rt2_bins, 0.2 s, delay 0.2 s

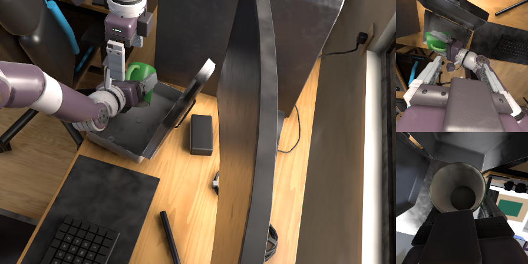R 388 392 892, 15 93 -34, -93 2 -37, 78. L 405 272 1081, 0 0 -100, 0 -100 0, 94. Camera 634 -323 1695, -6 60 -80, 96 26 13

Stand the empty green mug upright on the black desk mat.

0 124 117 131 105 111 137 72 128 128 128 128 128 128 0
